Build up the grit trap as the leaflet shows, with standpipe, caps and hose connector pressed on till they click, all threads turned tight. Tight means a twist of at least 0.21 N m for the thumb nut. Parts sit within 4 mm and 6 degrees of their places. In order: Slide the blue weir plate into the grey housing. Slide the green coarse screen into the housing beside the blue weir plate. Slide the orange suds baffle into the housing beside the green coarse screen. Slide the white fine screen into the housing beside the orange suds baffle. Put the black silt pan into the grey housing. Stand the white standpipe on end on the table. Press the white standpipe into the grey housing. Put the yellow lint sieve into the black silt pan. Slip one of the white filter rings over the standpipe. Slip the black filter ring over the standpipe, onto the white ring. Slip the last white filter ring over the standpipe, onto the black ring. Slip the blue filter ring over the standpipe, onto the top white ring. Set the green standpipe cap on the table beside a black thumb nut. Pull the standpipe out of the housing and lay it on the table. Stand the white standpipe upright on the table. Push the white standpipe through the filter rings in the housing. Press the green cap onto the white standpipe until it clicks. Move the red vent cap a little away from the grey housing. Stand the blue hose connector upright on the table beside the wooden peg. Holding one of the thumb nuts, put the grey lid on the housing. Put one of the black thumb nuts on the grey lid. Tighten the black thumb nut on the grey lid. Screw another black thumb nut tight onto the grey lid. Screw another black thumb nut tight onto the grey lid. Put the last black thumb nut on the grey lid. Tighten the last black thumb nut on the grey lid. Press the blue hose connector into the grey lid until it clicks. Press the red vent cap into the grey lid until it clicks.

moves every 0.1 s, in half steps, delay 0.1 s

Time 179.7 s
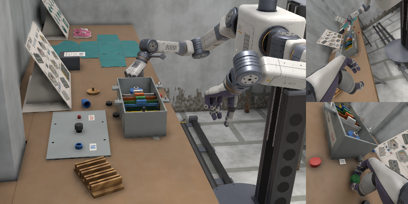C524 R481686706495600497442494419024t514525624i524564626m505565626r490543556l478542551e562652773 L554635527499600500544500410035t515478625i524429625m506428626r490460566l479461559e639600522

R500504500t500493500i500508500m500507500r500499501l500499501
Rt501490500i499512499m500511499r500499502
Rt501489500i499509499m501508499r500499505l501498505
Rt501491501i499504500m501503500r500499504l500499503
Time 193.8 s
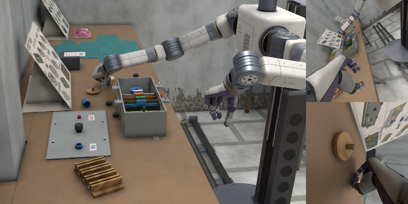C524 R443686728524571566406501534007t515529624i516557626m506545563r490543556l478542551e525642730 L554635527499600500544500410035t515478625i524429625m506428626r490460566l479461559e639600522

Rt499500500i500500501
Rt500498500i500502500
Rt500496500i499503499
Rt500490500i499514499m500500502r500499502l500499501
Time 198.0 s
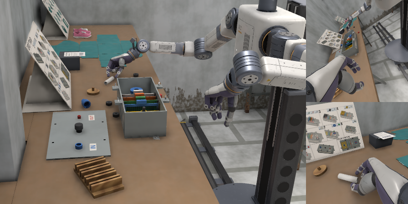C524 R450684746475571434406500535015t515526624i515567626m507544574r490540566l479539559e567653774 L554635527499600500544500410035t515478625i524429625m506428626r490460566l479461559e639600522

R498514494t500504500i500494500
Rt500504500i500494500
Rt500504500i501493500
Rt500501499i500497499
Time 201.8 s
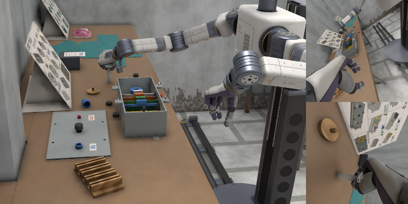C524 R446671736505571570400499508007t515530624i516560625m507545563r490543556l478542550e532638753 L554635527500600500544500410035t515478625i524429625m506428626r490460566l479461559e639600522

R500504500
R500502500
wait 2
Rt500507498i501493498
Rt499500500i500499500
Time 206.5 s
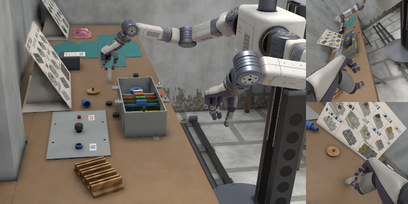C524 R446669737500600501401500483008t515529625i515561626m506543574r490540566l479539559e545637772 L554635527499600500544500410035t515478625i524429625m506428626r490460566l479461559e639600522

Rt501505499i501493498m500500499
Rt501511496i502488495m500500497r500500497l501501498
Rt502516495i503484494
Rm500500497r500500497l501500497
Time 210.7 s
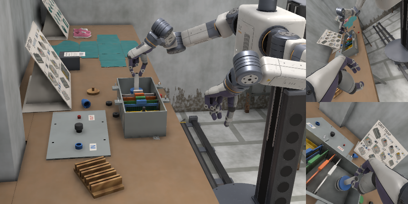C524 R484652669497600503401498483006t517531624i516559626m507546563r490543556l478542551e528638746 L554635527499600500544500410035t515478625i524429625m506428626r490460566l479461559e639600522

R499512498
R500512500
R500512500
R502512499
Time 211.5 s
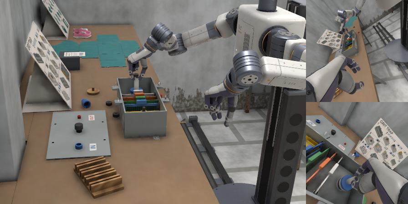C524 R484657669497600503401498483007t516531624i516559625m507546563r490543556l478542551e530640747 L554635527499600500544500410035t515478625i524429625m506428626r490460566l479461559e639600522

R500512500t501510497
R499510498
R500510497
R500512497
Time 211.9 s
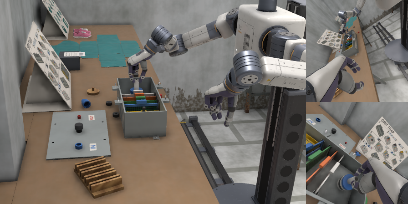C524 R484659669497600503401498483007t516530624i516559625m507546563r490543556l478542551e530642747 L554635527499600500544500410035t515478625i524429625m506428626r490460566l479461559e639600522

R500512500
R500512500
R499512498
R499512498
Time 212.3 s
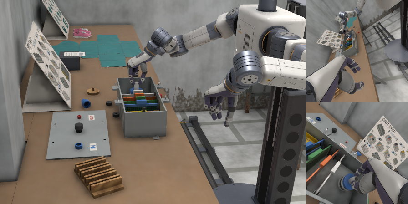C524 R484662669497600503401498483007t516530624i516559625m507546563r490543556l478542551e531643747 L554635527499600500544500410035t515478625i524429625m506428626r490460566l479461559e639600522

R499512498
R499512498
R500510500
R500510500
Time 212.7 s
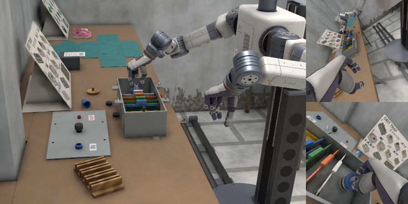C524 R483665668497600503401498483007t516530624i516559625m507546563r490543556l478542551e532644747 L554635527499600500544500410035t515478625i524429625m506428626r490460566l479461559e639600522

R500512500
R500510500
hold
R500502500
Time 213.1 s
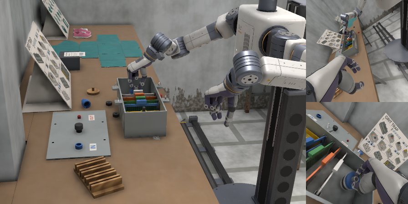C524 R483667668497600503401498483007t516530624i516559625m507546563r490543556l478542551e533645748 L554635527499600500544500410035t515478625i524429625m506428626r490460566l479461559e639600522

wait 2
Rt500507498i501494498
R500498500t500501500i500499500
Rt500498500i500502500
Rt500496500i500503500
Rt500492500i500510500m500500502r500499501l500499501
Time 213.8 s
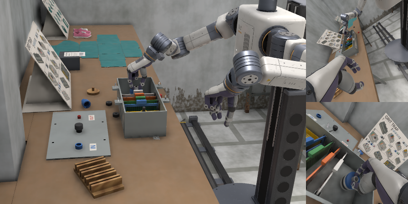C524 R483667668497600503401498483010t516528624i516561626m507546563r490543556l478542551e533645748 L554635527499600500544500410035t515478625i524429625m506428626r490460566l479461559e639600522

Ri499510500m500501504r500499502l501498503
Rt499497500m500499505r500498506l501498505
Rm500500506r500499504
Rm500499505r500497504
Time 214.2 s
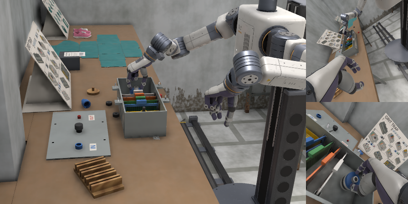C524 R483667668497600503401498483021t516522624i515570626m507546567r490542558l479540554e533645748 L554635527499600500544500410035t515478625i524429625m506428626r490460566l479461559e639600522

Rr500498503l500500502
R500498500r500499503
Rm499500502r500500502l500500502
Rr500500502
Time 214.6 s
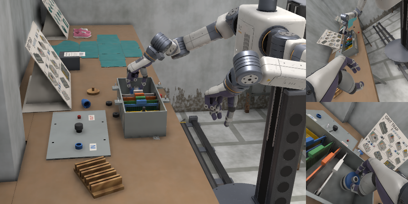C524 R483667668497600503401498483021t515522624i515571626m507545571r490539564l478539557e533645747 L554635527499600500544500410035t515478625i524429625m506428626r490460566l479461559e639600522

Rr500501502l500500502
R500498500m500499501
hold
Rm500499501
Rl501500500
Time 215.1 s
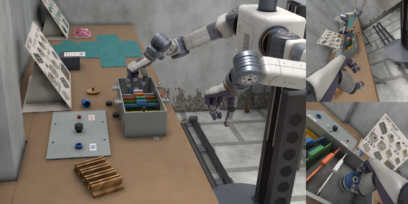C524 R483666668497600503401498483020t515522624i515571626m506543574r490540566l479539559e532645747 L554635527499600500544500410035t515478625i524429625m506428626r490460566l479461559e639600522

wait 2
R500484500
R500468500
R500464500
R500470500
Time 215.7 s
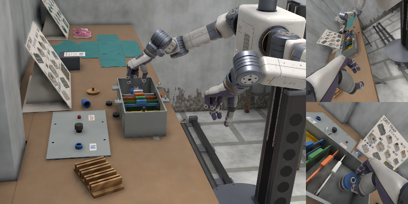C524 R483662668497600503401498483020t515522624i515571626m506543574r490540566l479539559e531643747 L554635527500600500544500410035t515478625i524429625m506428626r490460566l479461559e639600522

R500482500
hold
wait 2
Rt500497501i500505501m500500504
Rt500486502i501515502m499503520
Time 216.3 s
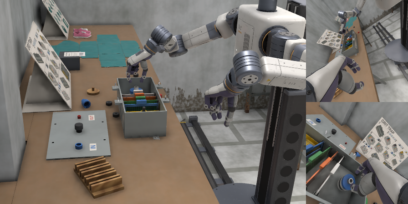C524 R483659668497600503401498483021t515522624i515572626m506543575r490540566l479539559e530642746 L554635527499600500544500410035t515478625i524429625m506428626r490460566l479461559e639600522

Rt500474501i503524501m499523542
Rt500471498i506526498m499555545
Rt500479497i505519497m501553529
Ri505510497m501540508
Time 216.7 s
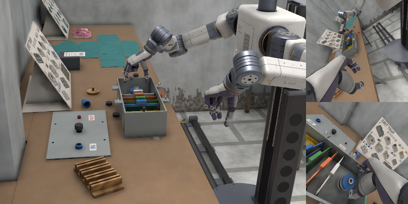C524 R483659668497600503401498483089t515492624i520602625m505589625r490540566l479539559e530642746 L554635527499600500544500410035t515478625i524429625m506428626r490460566l479461559e639600522

Ri503504499m501517500
hold
R500496500t500505501i501496500m501493500
R500478503500498500500t500511502i501488501m500489500e493484504
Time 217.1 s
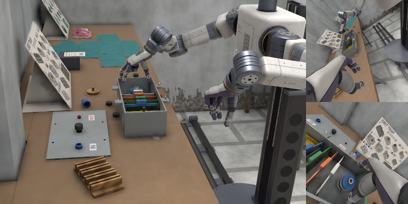C524 R483659668497600503401498483096t515488623i523605625m506605626r490540566l479539559e530642746 L554635527499600500544500410035t515478625i524429625m506428626r490460566l479461559e639600522

R499460511500494500500t500515501m500489500
R497460539499478498500t500512500i500494499m500488500
R495468568499460498500t500509500i500493499m500488500
R493484590497448497500t500511500i500491500m500488500
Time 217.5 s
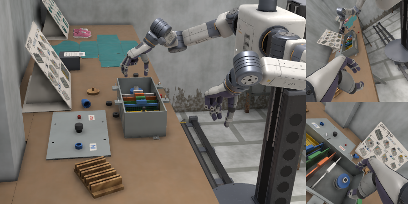C524 R483651676497600502405498468069t515505625i524590626m506587626r490540566l479539559e532636756 L554635527499600500544500410035t515478625i524429625m506428626r490460566l479461559e639600522

R493502596497444497500t500511500i500490500m500495500
R493526593497444497500i500491500m500495500
R494548585499448498500t500502500i500496500m500496500
R495570571499458498500m500498500
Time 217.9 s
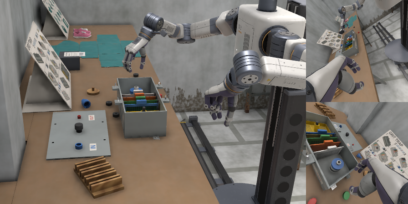C524 R482654693499600500423499436050t515515625i524579626m506580626r490540566l479539559e543632772 L555635528499600500544500410035t515478625i524429625m506428626r490460566l479461559e639600522

R494586558499466498500t500505499i500497499m500496499r500500499l500500499
R496588541500474500500t500503499m500498499r499500500l500499500
R496584530502482499500t500500499i500499500m500499500r500500501l500500501
R499566517502490499500t500498500m500501500r500500501l500500501
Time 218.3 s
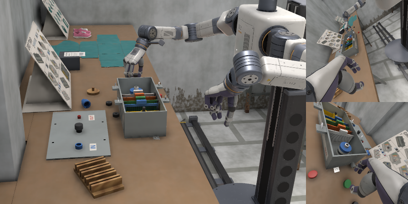C524 R481674705500600500441500419044t515518624i524577625m506577625r490540566l479539559e554634780 L554635527499600500544500410035t515478625i524429625m506428626r490460566l479461559e639600522

R500544506
R501524502m500501500
hold
hold
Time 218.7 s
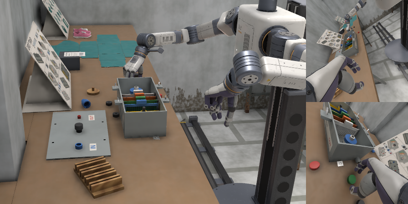C524 R481680706500600500442500418047t515516624i524578626m506578625r490540566l479539560e555635780 L554635527499600500544500410035t515478625i524429625m506428626r490460566l479461559e639600522

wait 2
R502512499t500505500i500494499m500495500
R502524499i500494499
R500528500i500495500
R500524500t500504500i500496500m500495500
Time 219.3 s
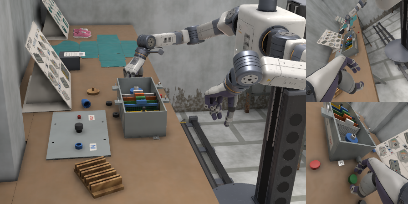C524 R481682706500600500442500418039t515519624i524573625m506574625r490540566l479539560e555636780 L554635527499600500544500410035t515478625i524429625m506428626r490460566l479461559e639600522

R500514500
Rt500503500i500496500m500495500
R500500500t500503500i500496500m500495500
Rt500503500m500495500
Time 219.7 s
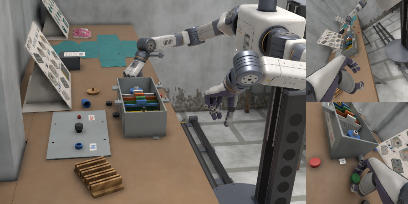C524 R481686706500600500442500418030t515523624i524568625m506568625r490540566l479539560e556637779 L554635527499600500544500410035t515478625i524429625m506428626r490460566l479461559e639600522

Rt500501500i500496500m500495500
Rt500499500i500496500m500501500
Rt500502500i500501500m500499500
Rt501514497i499497499m500494498r500500498l500500498
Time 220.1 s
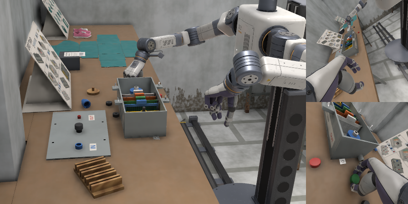C524 R481686706500600500442500418028t515523624i524565625m506566626r490540566l479539560e556637779 L554635527499600500544500410035t515478625i524429625m506428626r490460566l479461559e639600522

Rt502525493i498491497m500488496r500500497l501500497
Rt502527491i498488496m499487494r500500497
Rt502527491i498486496m499485494r500500497l501501497
Rr500500497
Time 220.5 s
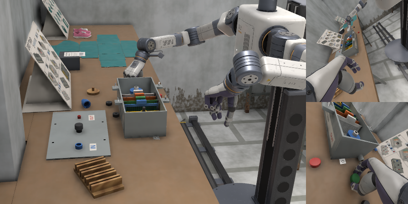C524 R481686706500600500442500418024t515526624i523565625m506565625r490540563l479539557e556637779 L554635527500600500544500410035t515478625i524429625m506428626r490460566l479461559e639600522

R500496500t502527491i498486496m500485494r500500497l500500498
R500478500t502528490r500500497l500500498
R500456500t503529490l500500498
R500432500t503530489i498486495r500501497l500501498
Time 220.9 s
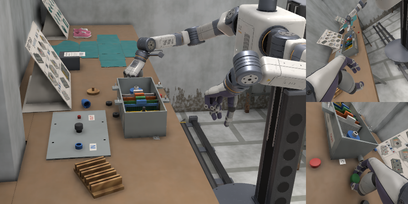C524 R481684706500600500442500418024t515526624i523565625m506565625r490540560l479540555e555637779 L554635527500600500544500410035t515478625i524429625m506428626r490460566l479461559e639600522

R499416496m500485493l500501498
R500412484
R504412468r500501499l500501498
R506424442e457486474
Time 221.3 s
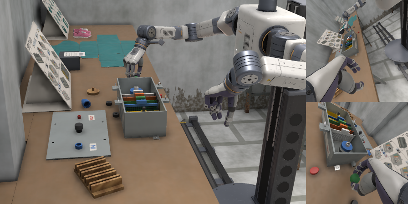C524 R481667705500600500442500418024t515526624i524565625m506565625r490541558l478541552e553632780 L554635527499600500544500410035t515478625i524429625m506428626r490460566l479461559e639600522

R506438421e448500458
R508466406r499501499e443512443
R509494400
R509518403
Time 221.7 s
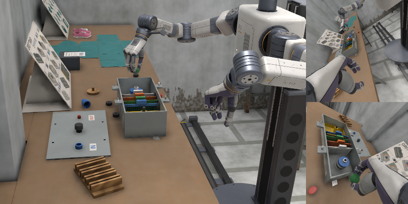C524 R483655686500600500442500418024t515526624i524565625m506565625r490542556l478542551e539633768 L554635527500600500544500410035t515478625i524429625m506428626r490460566l479461559e639600522

R508534414
R506536439
R504528465
R503516485
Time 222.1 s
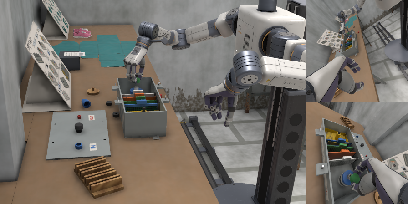C524 R484660671500600501442501418024t515526624i524565625m506565625r490542556l478542551e535637759 L554635527500600500544500410035t515478625i524429625m506428626r490460566l479461559e639600522

hold
hold
hold
hold
R498502501500500503500
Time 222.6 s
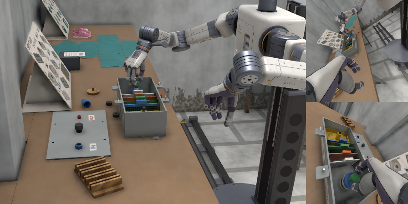C524 R484662669500600500442500418024t515526624i524565625m506565625r490542556l478542551e535639758 L554635527499600500544500410035t515478625i524429625m506428626r490460566l479461559e639600522

R497506500499500508500
R500508500501500510500
R500508500
R500508500
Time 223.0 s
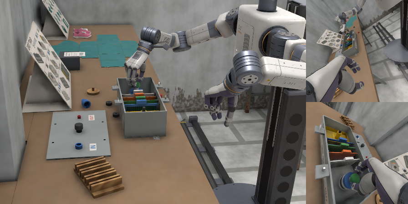C524 R484664669495600501442497418024t515526624i524565625m506565625r490542556l478542551e536640759 L554635527499600500544500410035t515478625i524429625m506428626r490460566l479461559e639600522

R500510500
R500510500
R500510500
R500506500
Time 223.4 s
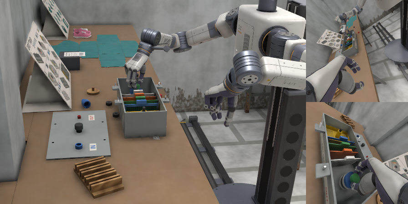C524 R484666669495600501442498418024t515526624i524565625m506565625r490542556l478542551e537640759 L554635527500600500544500410035t515478625i524429625m506428626r490460566l479461559e639600522

hold
hold
R499504498
R499506498
R500508500
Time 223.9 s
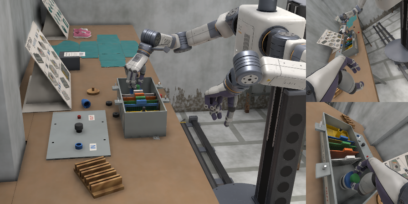C524 R484666669495600500442497418024t515526624i524564625m506565625r490542556l478542551e537641759 L554635527499600500544500410035t515478625i524429625m506428626r490460566l479461559e639600522

R501510502
R501514504500500500500
R501516504
R500518503
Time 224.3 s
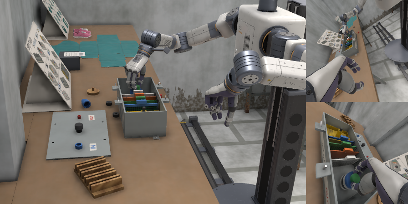C524 R484667669494600500442497418023t515526624i524564625m506564625r490542556l478542551e537641759 L555635527499600500544500410035t515478625i524429625m506428626r490460566l479461559e639600522

R501520502
R503524503
R501524504
R501524504
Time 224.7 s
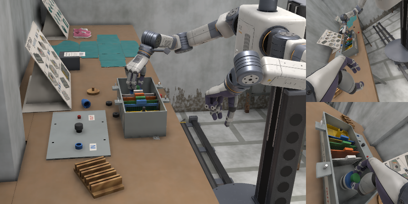C524 R484667669494600499442496419023t515527624i524565625m506565625r490542556l478542551e538641759 L555635527499600500544500410035t515478625i524429625m506428626r490460566l479461559e639600522

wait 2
R501520504t501515496i499492498m500492497
R501516504t500499500i500499500m500499500
R500514503t500498500i500502500m500502500
R500510503t500496500i500504500m500503500
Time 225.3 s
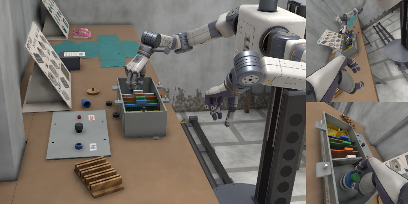C524 R484667669494600500442496419024t515527624i524566625m506566625r490542556l478542551e537641759 L555635527499600500544500410035t515478625i524429625m506428626r490460566l479461559e639600522

R500506503t500491500i500509500m500508500r500499502l500499501
R498504501t500490501i499510500m500509500r501497503l501497503
R500502500t500489501i499509500m500506500r500499506l501498505
R500498500t500495501i500503500m500502500r500500504
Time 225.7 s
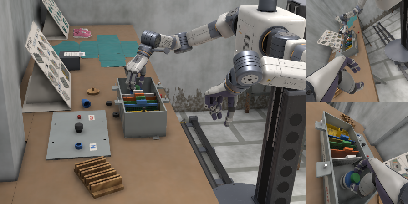C524 R484668669495600500442497419039t515520624i524574625m506574625r490541558l478540552e537641759 L554635527499600500544500410035t515478625i524429625m506428626r490460566l479461559e639600522

R500496500t500501500i500499500r500499503l500500502
R499496498i500497500m500499500r500500502l500501503
Rr500500502
Rr500500502l500500503
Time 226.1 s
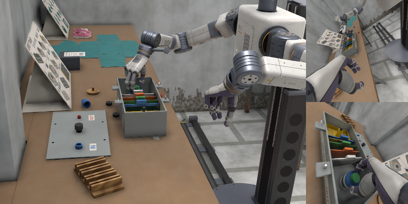C524 R484667669495600500442497418044t515517624i524576625m506576625r490540563l478539556e537641759 L554635527499600500544500410035t515478625i524429625m506428626r490460566l479461559e639600522

Rr500500502
Rr500500502
R501496502
R503480503500504500500
R505460506500512500500
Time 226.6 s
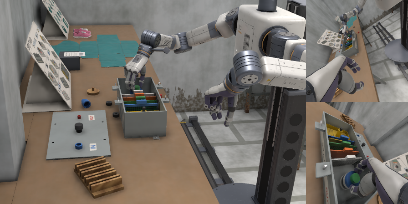C524 R484667669495600500442497418043t515518624i523575625m506575625r490540566l478539559e537641759 L554635527499600500544500410035t515478625i524429625m506428626r490460566l479461559e639600522

R517436514500530500500
R528424523500546497500
R532418528499554498500
R532420528499556498500
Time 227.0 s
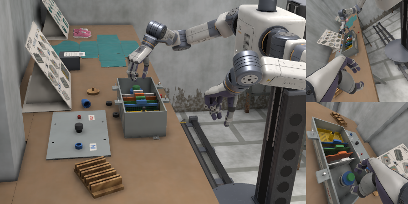C524 R487655672495600501427497432043t515518624i523575625m506575625r490540566l478539559e536637760 L554635527500600500544500410035t515478625i524429625m506428626r490460566l479461559e639600522

R532432528500556497500
R533448529500558497500e477472486
R533472529500556497500e480458496
R533490529500556497500e483446504
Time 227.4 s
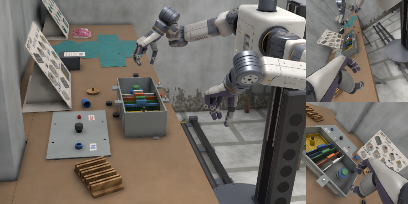C524 R495639679497600501404497473043t515518624i523575625m506575625r490540566l478539559e531630759 L554635527500600500544500410035t515478625i524429625m506428626r490460566l479461559e639600522

R533514529500558497500e487446509
R532534528500556497500e492458512
R532556531499558498500e497470508
R533572529499556498500e497474505
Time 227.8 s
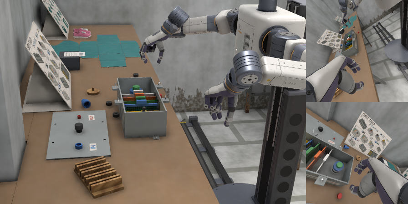C524 R502644685499600501401499514043t515518624i523575625m506575625r490540566l478539559e529621761 L554635527499600500544500410035t515478625i524429625m506428626r490460566l479461559e639600522

R532580528499554498500e494472502
R528582526499550498500e493478498
R521582519499538498500e493488495
R513578512499524498500e495494491
